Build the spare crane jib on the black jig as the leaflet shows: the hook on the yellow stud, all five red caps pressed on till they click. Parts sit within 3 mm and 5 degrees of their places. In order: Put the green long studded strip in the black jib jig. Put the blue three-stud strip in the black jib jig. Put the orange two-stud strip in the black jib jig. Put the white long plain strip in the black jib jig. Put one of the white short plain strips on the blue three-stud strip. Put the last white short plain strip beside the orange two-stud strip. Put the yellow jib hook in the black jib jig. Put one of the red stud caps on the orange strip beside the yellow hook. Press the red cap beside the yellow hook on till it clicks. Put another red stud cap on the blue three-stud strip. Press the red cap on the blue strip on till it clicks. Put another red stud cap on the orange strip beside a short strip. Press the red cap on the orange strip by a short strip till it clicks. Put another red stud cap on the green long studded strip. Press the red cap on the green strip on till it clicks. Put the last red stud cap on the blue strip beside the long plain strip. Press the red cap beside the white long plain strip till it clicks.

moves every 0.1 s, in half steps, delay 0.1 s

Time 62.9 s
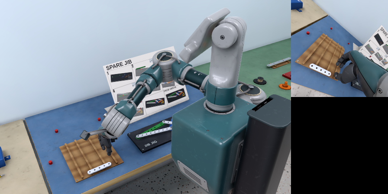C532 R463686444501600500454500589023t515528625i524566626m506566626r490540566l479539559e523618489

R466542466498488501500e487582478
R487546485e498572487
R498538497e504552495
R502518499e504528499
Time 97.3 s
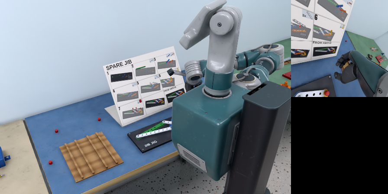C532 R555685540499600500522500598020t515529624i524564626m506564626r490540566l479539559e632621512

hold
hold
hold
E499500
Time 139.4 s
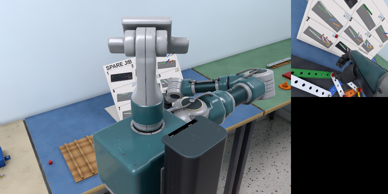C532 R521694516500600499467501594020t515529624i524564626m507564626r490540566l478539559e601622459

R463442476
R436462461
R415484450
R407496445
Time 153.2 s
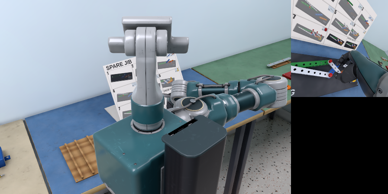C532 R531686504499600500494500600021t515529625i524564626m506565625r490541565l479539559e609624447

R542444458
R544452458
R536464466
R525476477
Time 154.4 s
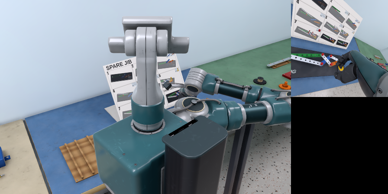C532 R542670493500600500494500600021t515529625i524564626m506565625r490541565l479539559e617626426

hold
hold
hold
hold
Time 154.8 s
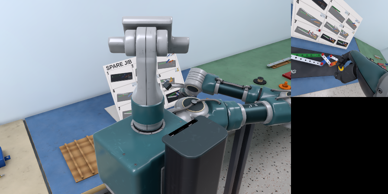C532 R542670493500600500494500600021t515529625i524564626m506565625r490541565l479539559e617626426

done
